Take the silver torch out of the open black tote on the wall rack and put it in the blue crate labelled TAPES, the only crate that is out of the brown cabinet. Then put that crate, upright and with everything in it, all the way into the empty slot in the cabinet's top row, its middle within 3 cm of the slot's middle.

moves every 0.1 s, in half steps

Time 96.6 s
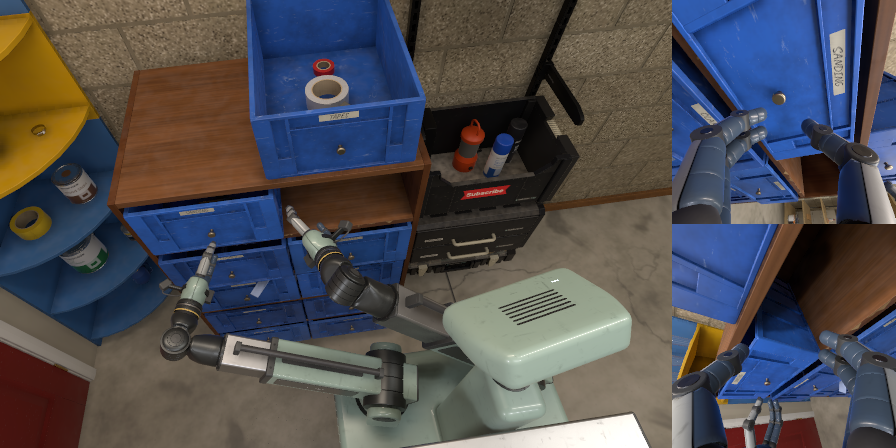C557 R477707387461536585559580493078t500452645i512547646m488547646e521700333 L415733382513510599537407505037t500528646i512474647m488474647e430736320

hold
hold
hold
L499500516
L495502531
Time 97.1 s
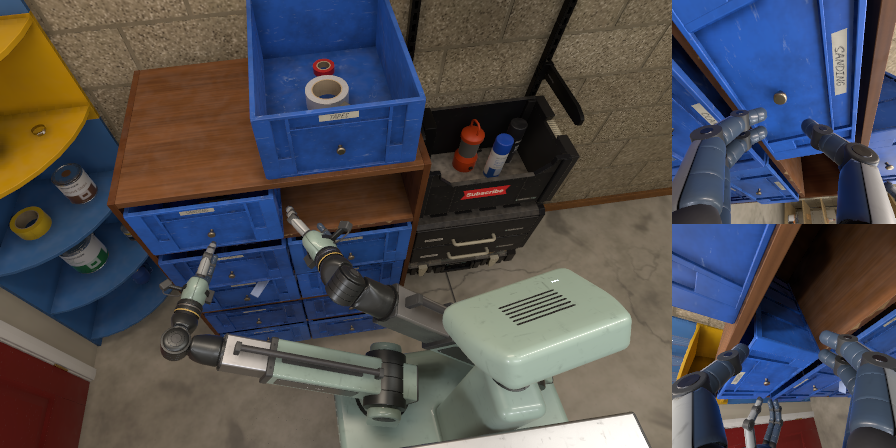C557 R477707387461536585559580493078t500452645i512547646m488547646e521701333 L415733382513510599537407505037t500528646i512474647m488474647e430736320

L492504547500498498500
L491504557
L493502559
L493500557
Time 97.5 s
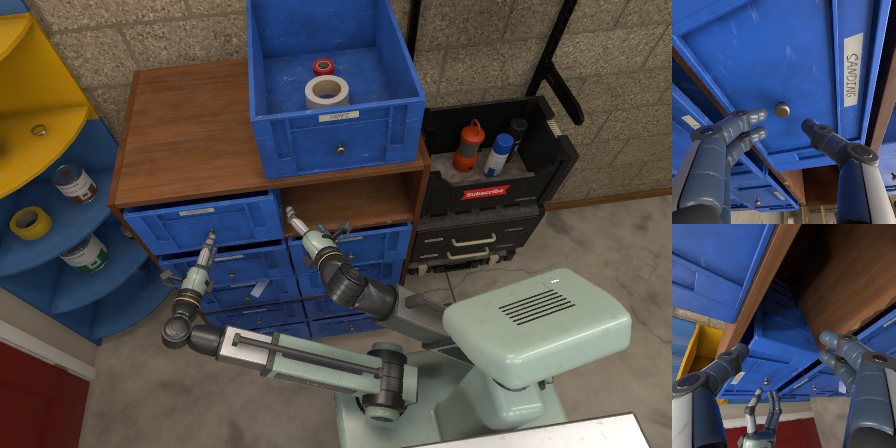C557 R477707387461536585559580493078t500452645i512547646m488547646e521701333 L413734390513510599536407505037t500528646i512474647m488474647e429736326

L494500551
L498500542
L498498528
hold
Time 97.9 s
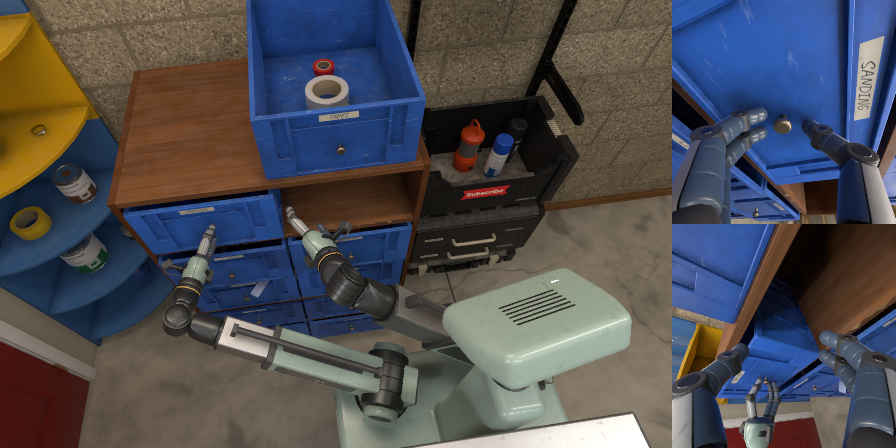C557 R477707387461536585559580493078t500452645i512547646m488547646e521701333 L412734396512510599536407505037t500528646i512474647m488474647e428736331

L503498508
Lt500494500i500505500m500505500
hold
Lt500494500m500505500
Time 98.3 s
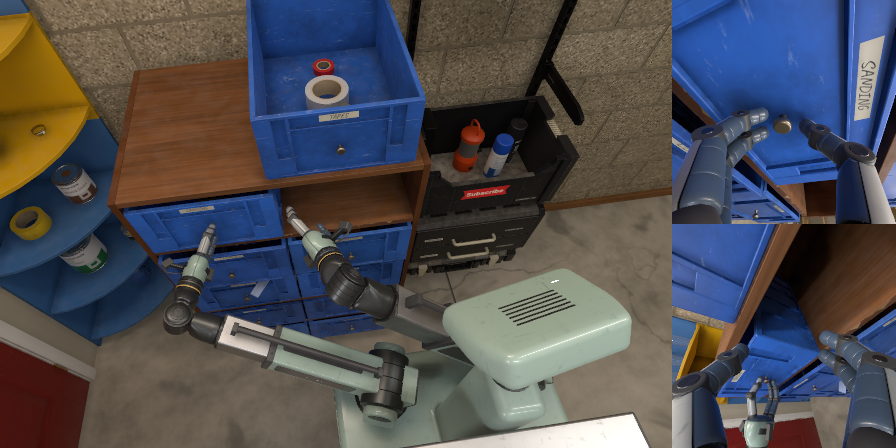C557 R477707387461536585559580493078t500452645i512547646m488547646e521701333 L412734397512510599536407505031t500524646i512476646m488477647e428736332

Lt500494500i500505500m500505500
Lt500494500i500505500m500505500
Lt500494500m500505500
Lt500494500i500505500m500505500
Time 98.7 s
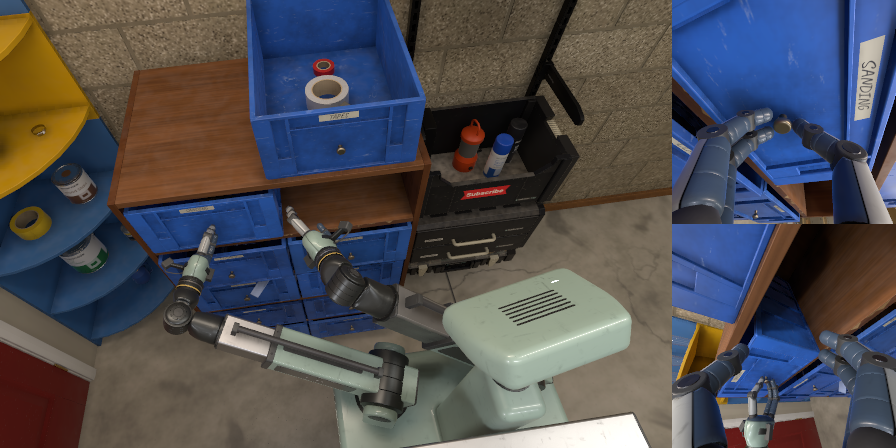C557 R477707387461536585559580493078t500452645i512547646m488547646e521701333 L412734397512510599536407505019t500517646i512480646m488482647e428736332

Lt500499500m500505500
Li500504500m500505500
Li500504500m500501499
Li500504500m500500499
Li500504500
Li500504500
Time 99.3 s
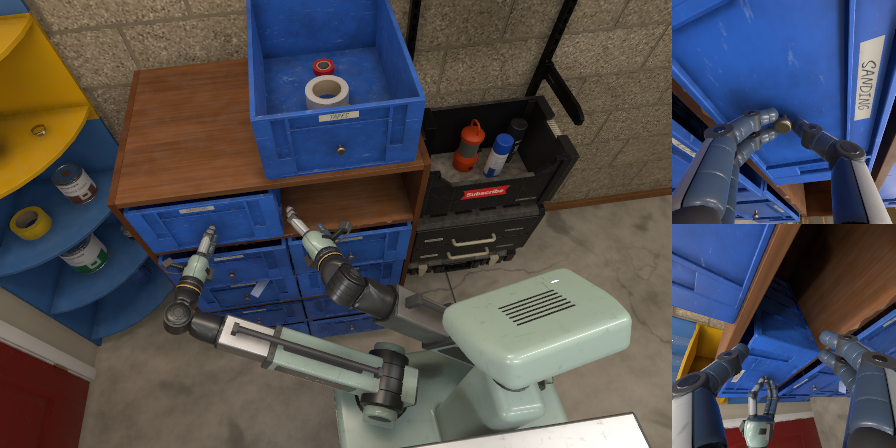C557 R477707387461536585559580493078t500452645i512547646m488547646e521701333 L412734397512510599536407505015t500517646i512485646m488485646e428736332

Lt500493497i500503499m500504499
Lt500483493i500510496m500512496
Lt500474487i500517492m500518492
Lt500473485i500519491m500519491
Lt500474486i500520491m500519491
hold
R502498502
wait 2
L501498488
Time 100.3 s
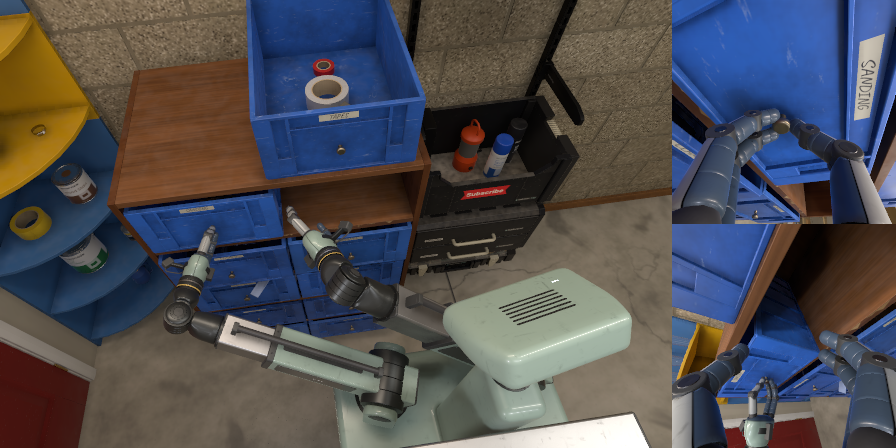C557 R478707387461536585559580493078t500452645i512547646m488547646e521701333 L412734397512510599536407505009t500513645i512487645m488488645e428736332

L504498474
L506498455
L509498443
L510498431t500477488i500517492m500517492
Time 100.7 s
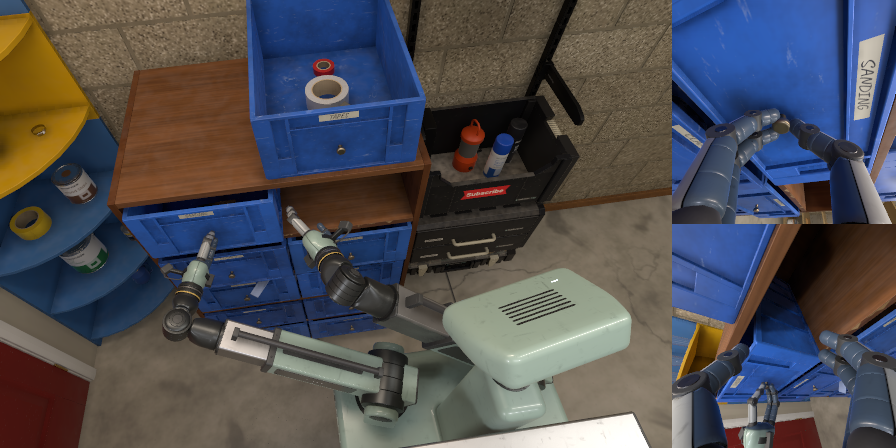C557 R477707387461536585559580493078t500452645i512547646m488547646e521701333 L413734392512510599536407505009t500513645i512487646m488488645e429737328

L513498421t500483492i500513495m500513495
L514498408
L515498398
L515498392t500482492
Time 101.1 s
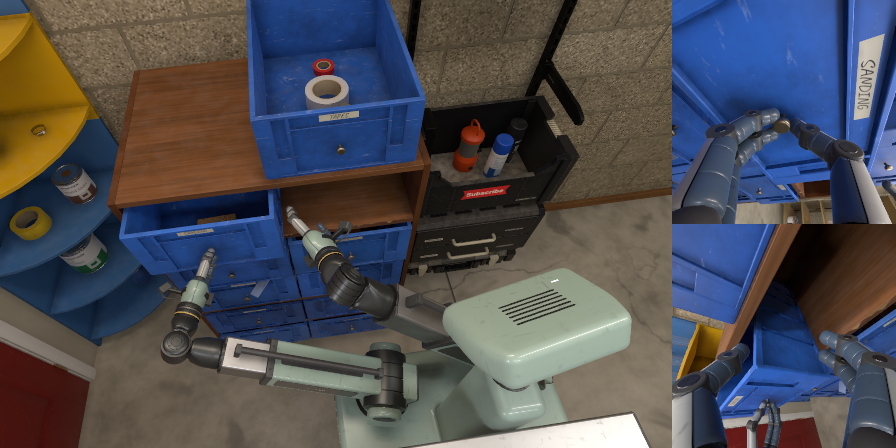C557 R477707387461536585559580493078t500452645i512547646m488547646e521701333 L415734378512510599536407505009t500514645i512487646m488487646e431737317

L515498392
L515498398t500480490i500516493m500515494
L514498406t500477488i500518491m500517492
L513498417t500478489i500517492m500516493
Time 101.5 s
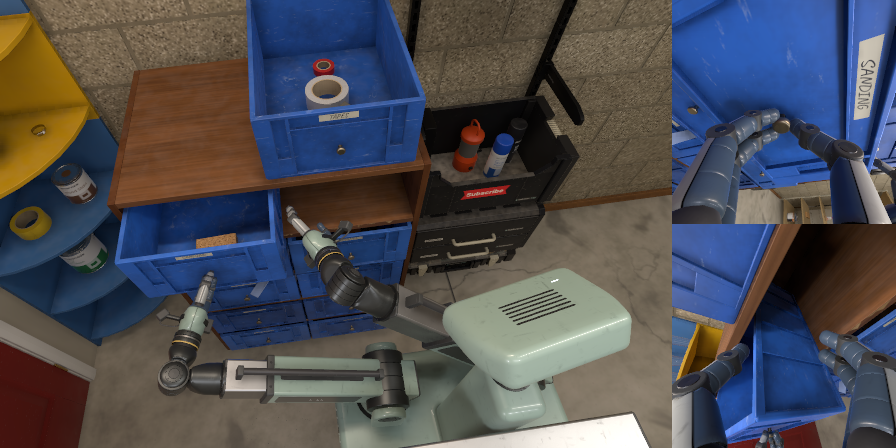C557 R478707387461536585559580493078t500452645i512547646m488547646e521701333 L417734362512510599536407505009t500514645i512487646m488488646e433737304

L510498429t500482492i500514494m500513495
L509498441
L508498453
L505498469
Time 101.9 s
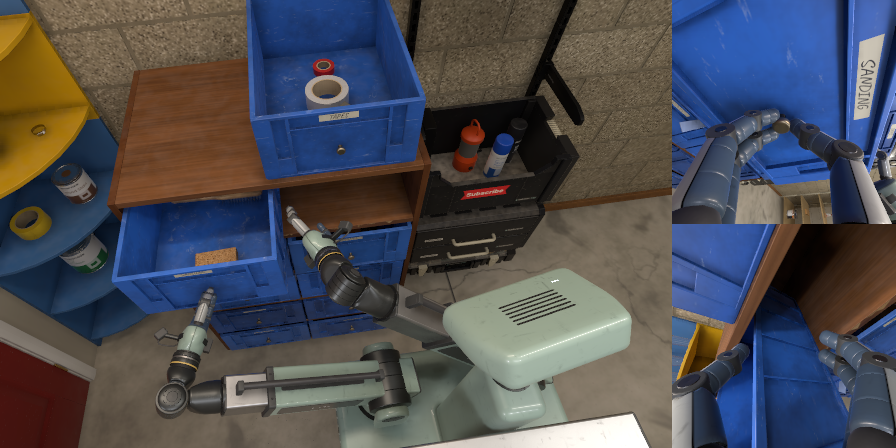C557 R477707387461536585559580493078t500452645i512547646m488547646e521701333 L418734352512510599536407505009t500514645i512487646m488487646e434737296

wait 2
Lt500481491i500515494m500514494
Lt500478489i500517492m500516493
Lt500476487i500519491m500518492
R500500502 Lt500481491i500515494m500515494
R490502503 Lt500493497i500505498m500505498
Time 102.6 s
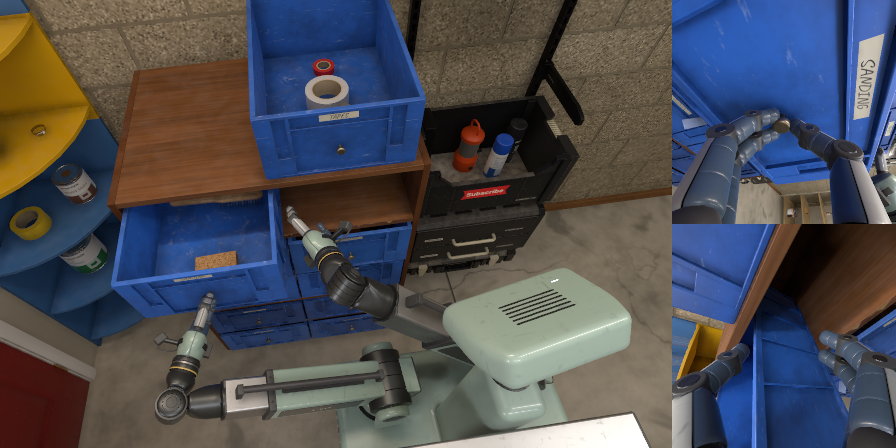C557 R477707387461536585559580493078t500452645i512547646m488547646e521701333 L419734350512510599536407505009t500513645i512487646m488488646e434737294

R476506506498500500500 Lt500501500i500499500m500499500
R463510513 Lt500503500i500497500m500497500
R453514518 Lt500505500i500495500m500495500
R446516527 Lt500514500i500487500m500486500
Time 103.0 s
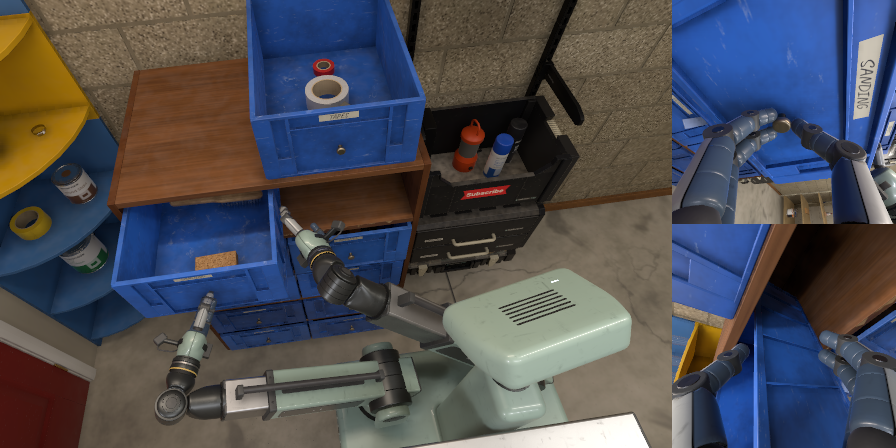C557 R474708388461536585559580493078t500452645i512547646m488547646e516701334 L419734350512510599536407505015t500516645i512484646m488485646e434737294

R441514533 Lt500512500i500486500
R443512539 Lt500507500i500492500m500492500
R447510541 Li500498500
R453508538
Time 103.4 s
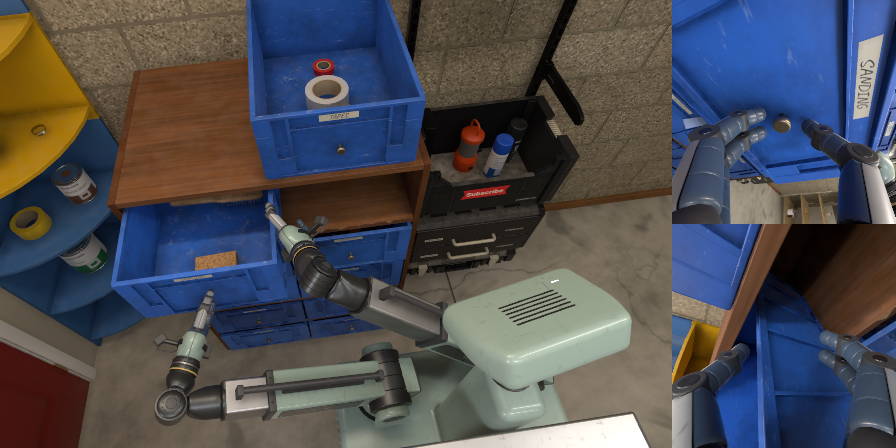C557 R463711393462536585559580493078t500452645i512547646m488547646e507702339 L419734349512510599536407505038t500528646i512472646m488473646e434737294

R461508533 L502498500500500502500
R468506529 L501498492501498506500
R476504524t500506500i500495500m500494500 L500498480501494512500
R485502515 L501502464502492518500
